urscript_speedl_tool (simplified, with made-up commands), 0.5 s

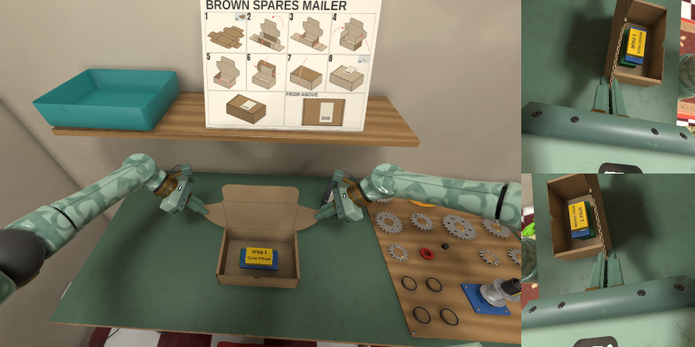R 175 555 373, -64 76 5, 6 -1 100, 2. L -174 555 392, 65 76 -4, -7 0 -100, 2. Base. Head -6 45. Camera 737, 0 71 70, 100 0 0

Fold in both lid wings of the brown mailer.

right: speedl(in_tool([0.000, -0.012, 0.003, -0.12, 0.00, 0.14]), a=5)
right: rq_move(255)
left: speedl(in_tool([0.001, 0.010, -0.001, 0.12, 0.00, -0.14]), a=5)
left: rq_move(255)
set_base([0.000, 0.000, 0.000])
set_head([0.00, 0.00])
